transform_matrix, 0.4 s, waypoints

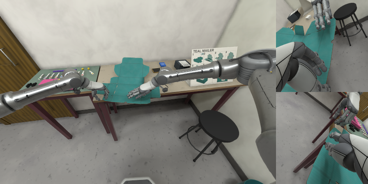R 612 -68 905, 3 1 -100, 8 100 1, 40, tips 30 104 101, 29 155 104, 5 166 110, -19 157 106. L 626 225 915, -1 0 -100, -42 91 1, 29, tips 15 -28 134, 25 -73 135, 7 -73 135, -11 -74 131. Base. Camera 139 -3 1424, 73 -3 -69, -5 -100 0
right matrix: -0.996 0.079 0.030 0.612 0.079 0.997 0.010 -0.068 -0.029 0.013 -0.999 0.905; gripper: 0.040; thumb: 0.030 0.104 0.101; index: 0.029 0.155 0.104; middle: 0.005 0.166 0.110; ring: -0.019 0.157 0.106
left matrix: -0.905 -0.424 -0.011 0.626 -0.424 0.906 0.002 0.225 0.009 0.006 -1.000 0.915; gripper: 0.029; thumb: 0.015 -0.028 0.134; index: 0.025 -0.073 0.135; middle: 0.007 -0.073 0.135; ring: -0.011 -0.074 0.131
base: 0.000 0.000 0.000

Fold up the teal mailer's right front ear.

right matrix: -0.876 0.467 0.122 0.580 0.482 0.865 0.141 -0.175 -0.040 0.182 -0.983 0.876; gripper: 0.041; thumb: 0.031 0.104 0.101; index: 0.029 0.154 0.105
left matrix: -0.964 -0.265 -0.003 0.725 -0.265 0.964 0.001 0.107 0.002 0.002 -1.000 0.901; gripper: 0.036; thumb: 0.014 -0.025 0.134; index: 0.025 -0.077 0.135; middle: 0.007 -0.077 0.135; ring: -0.011 -0.077 0.131
